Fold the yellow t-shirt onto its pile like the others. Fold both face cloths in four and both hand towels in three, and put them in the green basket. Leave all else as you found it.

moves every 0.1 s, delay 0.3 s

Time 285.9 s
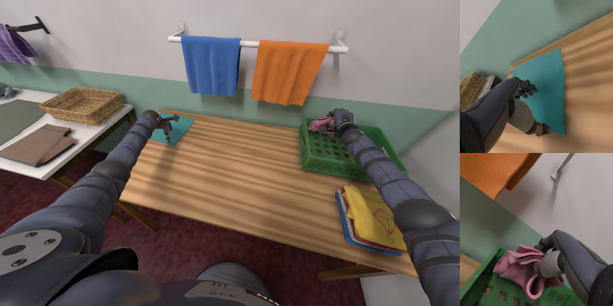C548 R620613408515573567516432571008t516536624i521559625m504559625r487554622l473555609e606586279 L410645417499600504520504402078t515500625i521407626m504407625r487406622l472405607e413593311 E514548

hold
hold
hold
hold
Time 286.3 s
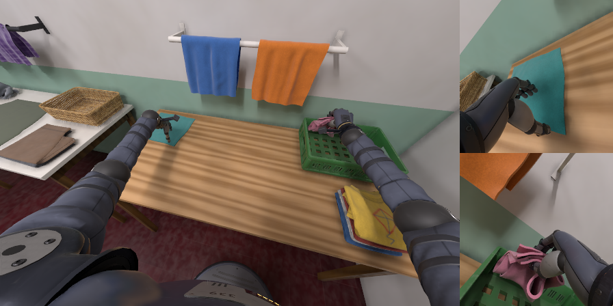C548 R620613408515573567516432571008t516536624i521559625m504559625r487554622l473555609e606586279 L410645417499600504520504402078t515500625i521407626m504407625r487406622l472405607e413593311 E514548

R503504500498500500500
R507509500496500501500
R509513501495500501500m500496499
R510517500493500501500
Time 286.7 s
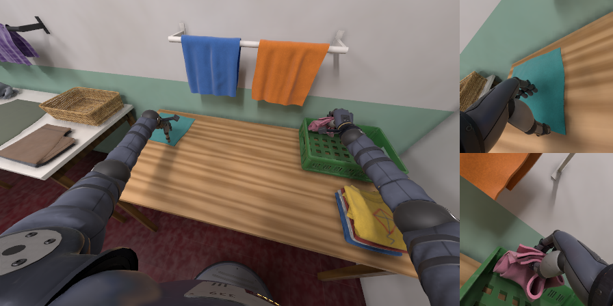C548 R620613408515573567516432571008t516536624i521559625m504559625r487554622l473555609e606585280 L410645417499600504520504402078t515500625i521407626m504407625r487406622l472405607e413593311 E514548

R509518500493500502500i499493498r500499499
R506518500493500502500
R501518499492500502500r500499500
R500517498492500502500i500493498l500499500
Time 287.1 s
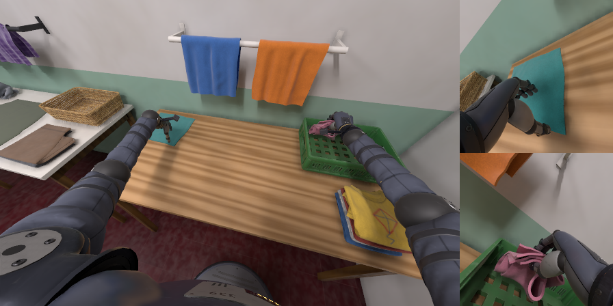C548 R624620408514579560517439577008t516535624i521558625m504558625r487554622l473555609e604579284 L410645417499600504520504402078t515500625i521407626m504407625r487406622l472405607e413593311 E514548

R499516496493500501500
R499514495493500501500
R498515493493500502500m500496499
R497515492493500501500
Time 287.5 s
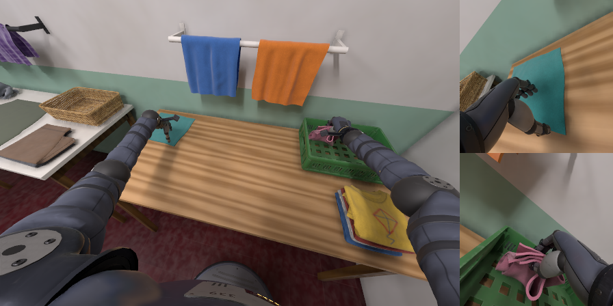C548 R625628407511585551518448584008t516535624i521558625m504558625r487553622l473555609e600573290 L410645417499600504520504402078t515500625i521407626m504407625r487406622l472405607e413593311 E514548

R495517490493500501500
R496513492494500501500t501515496i500493498
R498509493
R498504496498500500500t501515495r500499500
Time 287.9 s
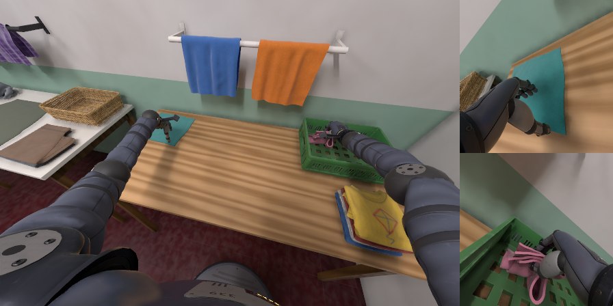C548 R623635404509590542519457588008t516535624i521558625m504558625r487553622l473554609e596569293 L410645417499600504520504402078t515500625i521407626m504407625r487406622l472405607e413593311 E514548

Rt501516495i499492498m501495499r500498500l500499500
hold
Rm501495498
Ri499492497m500495498l500499500
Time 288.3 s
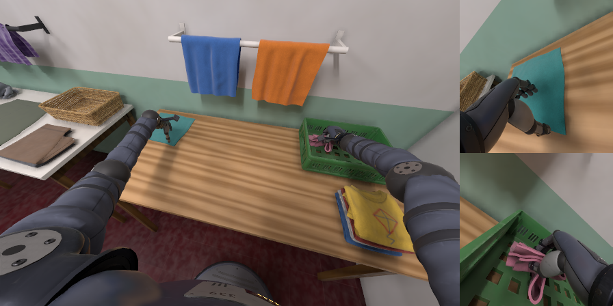C548 R622639402508592538519461590008t516535625i521558625m504558626r487552622l473554609e596568293 L410645417499600504520504402078t515500625i521407626m504407625r487406622l472405607e413593311 E514548

Rr500499499
Ri500492497
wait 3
R498499499500498500500
R495499498499496500500
R493500495498493501500
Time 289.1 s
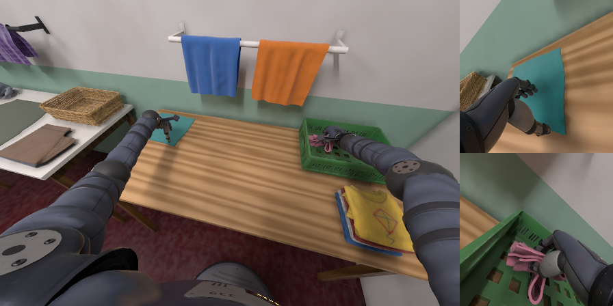C548 R622639402509592538519461590008t516534625i521557626m504557626r487551621l472552609e596568293 L410645417499600504520504402078t515500625i521407626m504407625r487406622l472405607e413593311 E514548

R492500493498490501500e510495494
R494499492497490500500
R495500491496491501500
R495502489494493501500
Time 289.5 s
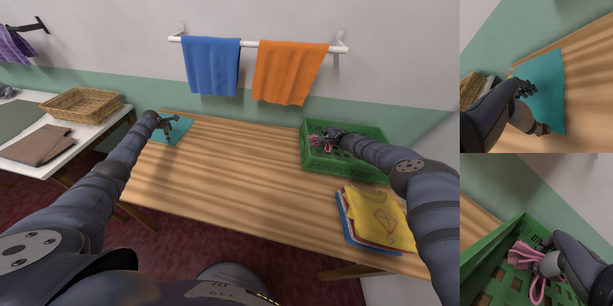C548 R620639400505593537512463592008t516534625i521557626m504557626r487551621l472552609e599566292 L410645417499600504520504402078t515500625i521407626m504407625r487406622l472405607e413593311 E514548

R496505488492495500500
R497504490493496500500
R499504492495497500500
hold
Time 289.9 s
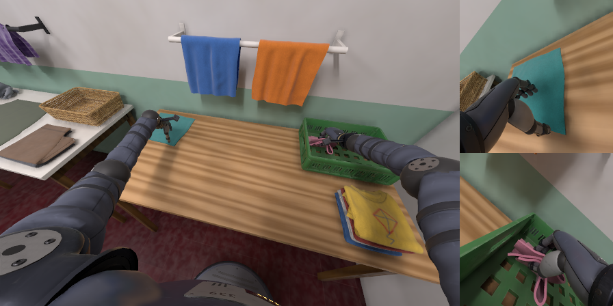C548 R617640396500595530501470595007t517534625i521557625m504556626r487551621l472552609e601562292 L410645417499600504520504402078t515500625i521407626m504407625r487406622l472405607e413593311 E514548

R500500499499500500500
hold
hold
hold
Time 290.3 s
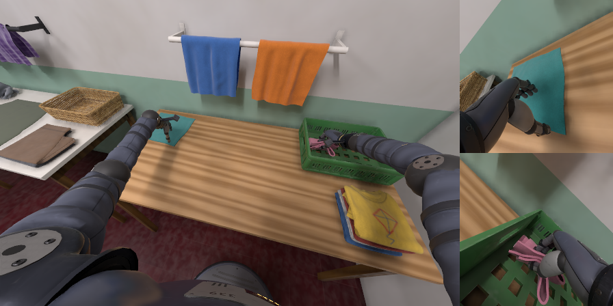C548 R617641393499597524497476597007t517534625i521557625m504556625r487551621l472552609e601561292 L410645417499600504520504402078t515500625i521407626m504407625r487406622l472405607e413593311 E514548

hold
R500502498
R500504496499501500500
R500505495499502500500
R500504496499502500500
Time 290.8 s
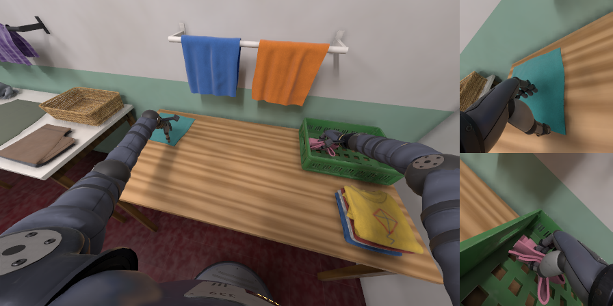C548 R617641393500597524497476597007t517534625i521557625m504556625r487551621l472552609e601561292 L410645417499600504520504402078t515500625i521407626m504407625r487406622l472405607e413593311 E514548

hold
R500500499
hold
hold
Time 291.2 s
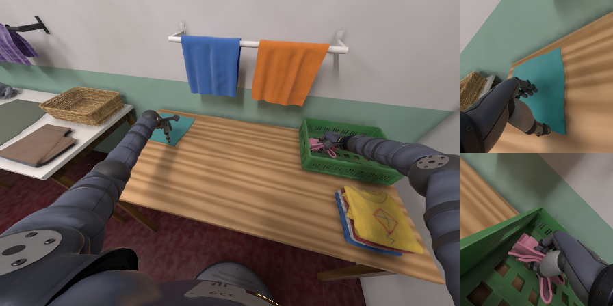C548 R617643391500597523500477597007t517534625i521556625m504556625r487551621l472552609e602561291 L410645417499600504520504402078t515500625i521407626m504407625r487406622l472405607e413593311 E514548

hold
R500500497
R500499495t499513496i499495498m500498499r500502500l500502500
R499498492t499500499i500505500m500507500r500512501l499508500
R498497491t498484499i500519500m500520500r500523501l500524500
R499497494t499481499i500521500m500519500l499521501
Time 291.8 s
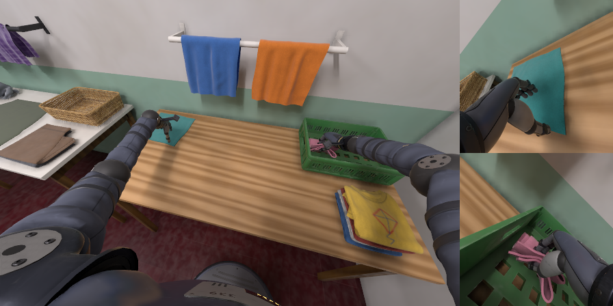C548 R617643390500597523500477597008t517534625i521556625m504556625r487551621l472553609e604559290 L410645417499600504520504402078t515500625i521407626m504407625r487406622l472405607e413593311 E514548

Rt499482499i500518500m500515500r501511499l500514500
Rt500493500i500506500m500505500r500508499l501508499
Rt500499500
Ri500498500
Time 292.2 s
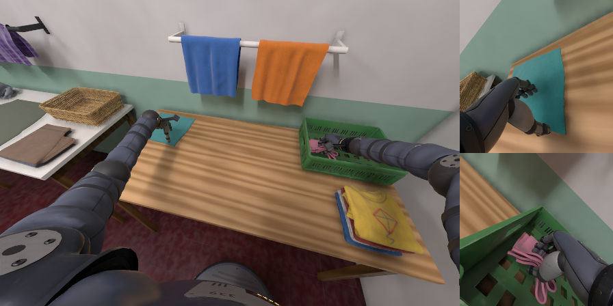C548 R616642388500597523500477597042t515519625i521576626m504575625r487572622l471575610e606557289 L410645417499600504520504402078t515500625i521407626m504407625r487406622l472405607e413593311 E514548

Rr500501500
hold
R500500499i500501500m500501500r500501500l500501500
R499499496497501501500i500501500
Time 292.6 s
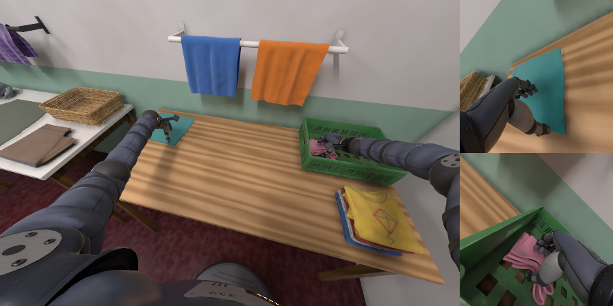C548 R616642388500597523500477597048t515515624i521578626m504578626r487579621l472580609e606557289 L410645417499600504520504402078t515500625i521407626m504407625r487406622l472405607e413593311 E514548

R498498492494501501500t500498500i500502500m500502500r500502500l500502500
R498496491493501501500
R499496491492501500500e501491499
R499494492491501500500e502492499
R498488494e503487497
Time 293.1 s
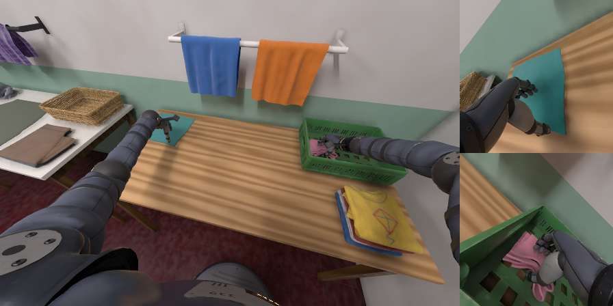C548 R616642385500599517501483599050t515515624i521579626m504579626r487580621l472582609e607553288 L410645417499600504520504402078t515500625i521407626m504407625r487406622l472405607e413593311 E514548

R498480495498500500500e506481494
R497475495500498500500
R496474495500497500500t500502500i500498500m500498500r500498500l500498500
R494475494501497500500t500505500
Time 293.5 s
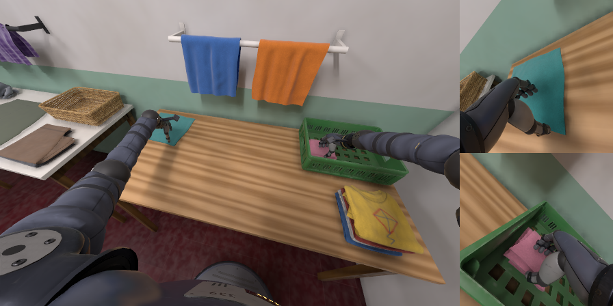C548 R615637381500600508502492600051t515514624i521580626m504580626r487580621l472582609e608547287 L410645417499600504520504402078t515500625i521407626m504407625r487406622l472405607e413593311 E514548

R492477494501496500500t500503500i500497500m500497500r500498500l500497500
R491479493501495500500t500503500m500499500r500497500
R489479493501495501500t500507499i500496499m500497499r500497500l500497500
R490484494501496501500t500501500i500499500m500499500l500498500
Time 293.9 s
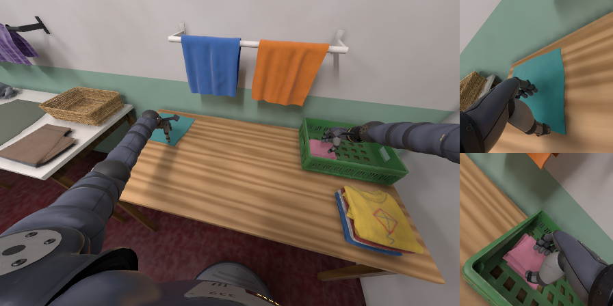C548 R613626379500600509498491600047t515516624i521578626m504578626r487579621l472581609e611537283 L410645417499600504520504402078t515500625i521407626m504407625r487406622l472405607e413593311 E514548

R493489496501497500500t500505500i500497500m500497500
R496495498t500498500i500500501m500499500
Rt500498500
Ri500501500
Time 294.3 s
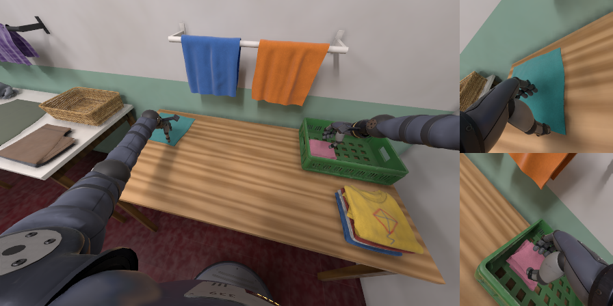C548 R609618377499599510491490599040t515520624i521575625m504576625r487576621l472578609e613532280 L410645417499600504520504402078t515500625i521407626m504407625r487406622l472405607e413593311 E514548

hold
Ri500499499r500499500
R496499499500497500500i500499500 L500500500
R491498497500493500500t500501500i500498500m500499500r500498500l500498500 L500501500m500499500
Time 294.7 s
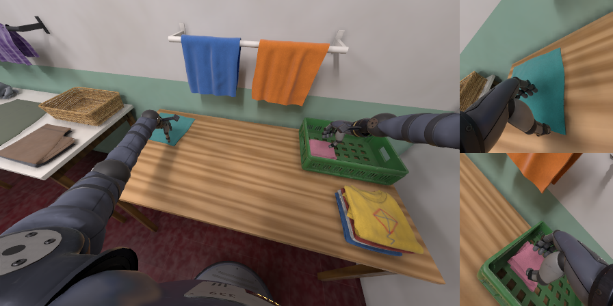C548 R608617376499599511490489599041t515519624i521575626m504575625r487576621l472578609e614531279 L410645417499600504520504402078t515500625i521407626m504407625r487406622l472405607e413593311 E514548

R486497495500489500500t500504500 L501502501
R483497494500485500500t500502500i500498500m500498500r500498500l500498500 L502502501
R482497494499484500500t500503500i500498500m500499500 L502501502
R481498494500484500500t500501500i500498500m500498500r500498500l500498500 L501502502
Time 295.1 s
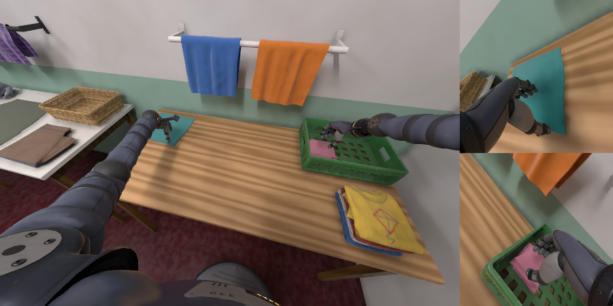C548 R604617375498599510481489598039t515520624i521573625m504574625r487574621l472576609e616533277 L410646417499600504520504402078t515500625i521407626m504406625r487406622l472405607e413593311 E514548

R480498494500483500500t500503500m500499500 L501503501
R481499494500483500500t500501500i500498500m500498500r500498500l500497500 L501502501i500499500r500499500l500499500
R481499494500484500500t500502500m501500500l500498500 L501502501
R482500493500484500500t500506499i500496499m500498500 L501502501
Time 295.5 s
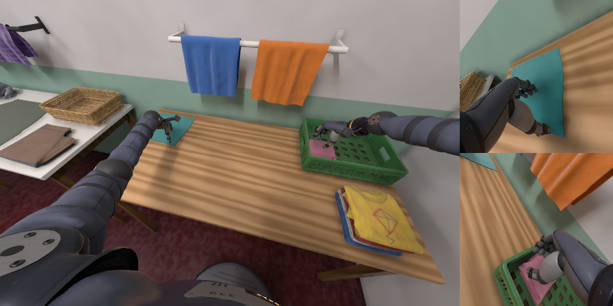C548 R596616372496599509457490589034t515522624i521571625m504572625r487572621l472574609e619539275 L411647418499600504520504402078t515500625i521407626m504406625r487406622l472405607e415592312 E514548

R482501494501483500500t500501500i500499500m500500501r500499500 L501502500
R481502494501483500500t500504499i500497500m500498500 L501502501
R481503493501484500500t500498501i500501501 L501502501499500500500
R481504494501484499500i500501500m500499500l500499500 L501501501
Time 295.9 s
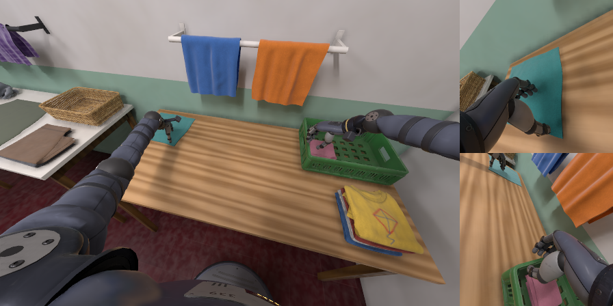C548 R588616370494599509435489575028t515526624i521568625m504571625r487571621l472572609e620544275 L411648418499600504520504402079t515500625i521406626m504406625r487405622l472406607e416592313 E514548

R481505494501484499500m500499500 L501502500
R482506494501484499500r500499500 L501502500
R483508493501484499500 L500502500
R482509493501484499500t500501500m500499500 L500502500
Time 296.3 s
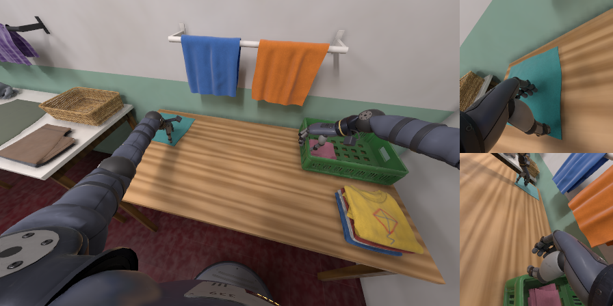C548 R579617367493599509418489557030t515525625i521569625m504570625r487570621l472572609e618548278 L412649418499600503520503402079t515500625i521406626m504406625r487405622l472406607e417592314 E514548

R482509494501484500500i500499500 L500502500
R483510494501484500500 L500502500
R486508495501487499500 L501502500
R491505497501492499500
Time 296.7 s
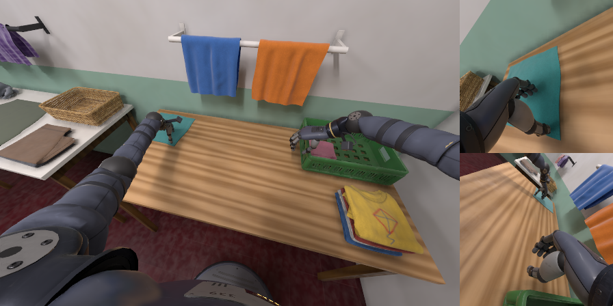C548 R572621364492599509407489534029t515525625i521569625m504569625r487569621l472572609e615552281 L412650418499600503520503402079t515500625i521406626m504406625r487405622l472406607e417592314 E514548

R495502498501496500500 L500500500
R499501499
hold
hold
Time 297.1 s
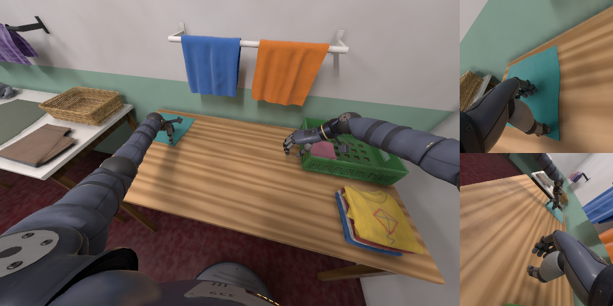C548 R567624362491599509403490521028t515525625i521568625m504568625r487569621l472572609e613554283 L412650419499600503520503402079t515500625i521406626m504406625r487405622l472406607e418592314 E514548

hold
L500500500
L500501500
hold
L501501500
L504502497
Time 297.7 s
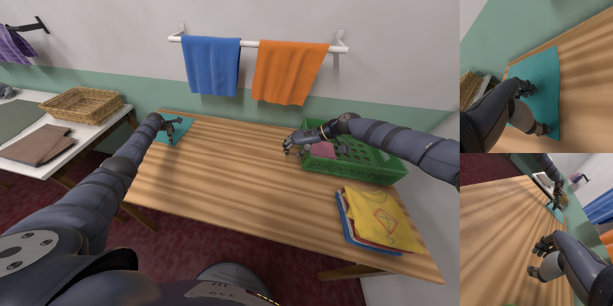C548 R567624362491599509403490521028t515525625i521568625m504568625r487569621l472572609e613554283 L412650419499600503520503402079t515500625i521406626m504406625r487405622l472406607e418592314 E514548

L509502492
L515502487t500501500
L521502483t500501499
L526502479
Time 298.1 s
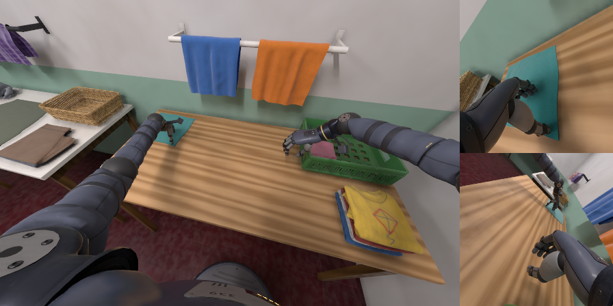C548 R567624362491599509403490521028t515525625i521568625m504568625r487569621l472572609e613554283 L414651417499600503520503402079t515500625i521406626m504406625r487405622l472406607e417594312 E514548

L530502476t501502499
L533503475t501502500
L533503475499499499500
L533503474
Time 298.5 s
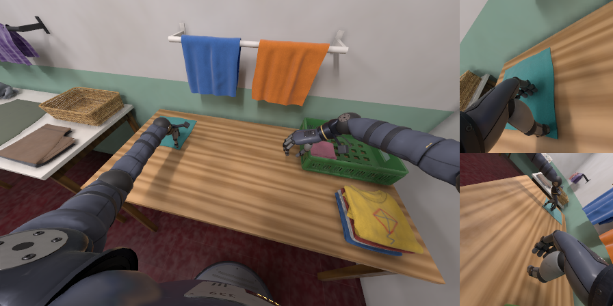C548 R567624362491599509403489521028t515525625i521568625m504568625r487569621l472572609e613554283 L425651409499600503520503402079t514500624i521406626m504406625r487405622l472406607e413601305 E514548

L533503474
L534503474500500500500t502502500
L534504474
L533504474
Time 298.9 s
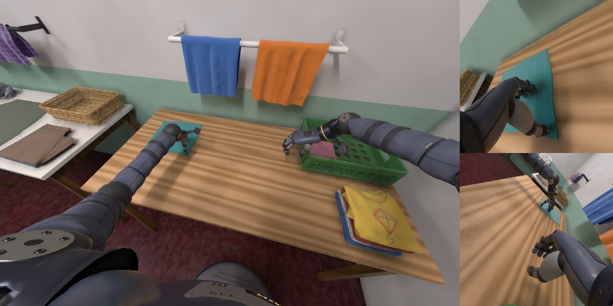C548 R567624362491599509403489521028t515525625i521568625m504568625r487569621l472572609e613555284 L440651398500600503521503402079t514500624i521406626m504406625r487405622l472406607e413607298 E514548

L533504474499499500500
L534504474
L534504474t503501500
L533504474
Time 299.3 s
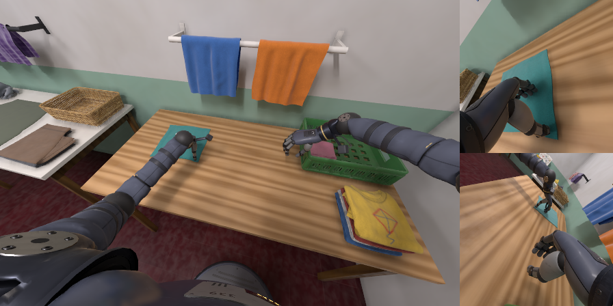C548 R567624362491599509403490521028t515525625i521568625m504568625r487569621l472572609e613555284 L454651387499600503522503403080t514501624i521406626m504406625r487405622l472406607e416613294 E514548

L534504474m500499500
L534504473
L534504473
L534504474500499500500
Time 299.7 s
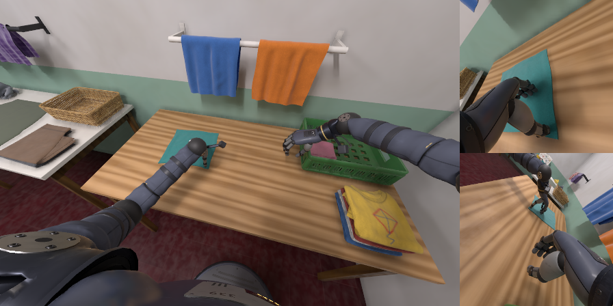C548 R567624362491599509403490521028t515525625i521568625m504568625r487569621l472572609e613555284 L469651376500600503523503403079t515500624i521406626m504406625r487405622l472406607e422618290 E514548

L534504474
L533504474
L533504473
L534504473
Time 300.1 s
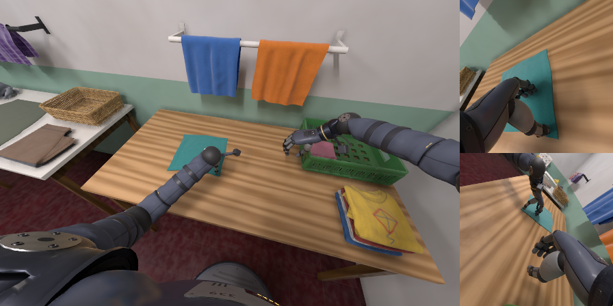C548 R567624362491599509403490521028t515525625i521568625m504568625r487569621l472572609e613555284 L483651365500600503523503403080t515500624i521406626m504405625r487405622l472406607e430622287 E514548

L534504474t503502501
L534504474m500500501
L534504474500499501500
L534504473t502503500r500502500l500499500
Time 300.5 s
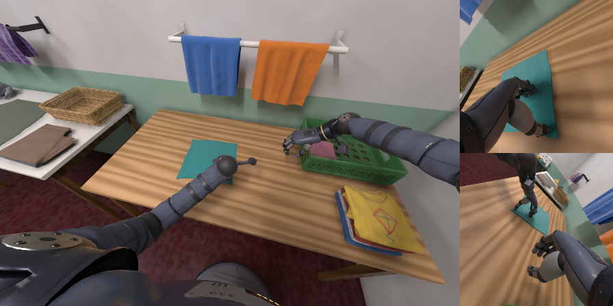C548 R567624362491599509403490521028t515525625i521568625m504568625r487569621l472572609e613554284 L498651354500600503524503403080t515500624i521406626m504405625r487405622l472406607e440625284 E514548

L534504473t501497500i500502500m500502499r500505500l500503501
L533504474t501491500i500505500m500503499
L533504474t501488501i500506501m500504500
L534504473t502492500i500505500m500504500r500503500l500502501
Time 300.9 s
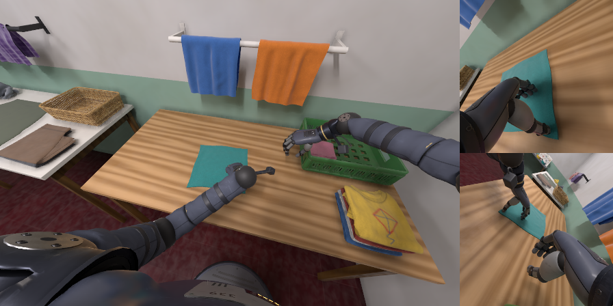C548 R567624362491599509403490521028t515525625i521568625m504568625r487569621l472572609e613555284 L512651343499600502524502403079t514500625i521406626m504406626r487407622l472406608e451627280 E514548

L534504473500499500500t503498500i500504500m500504500r500504500l500504501
L534504474t503504500i500502500r500505500l500504501
L529503478t502504500i500503500m500505500r500507500l500507500e519496497
L516503487e506495508
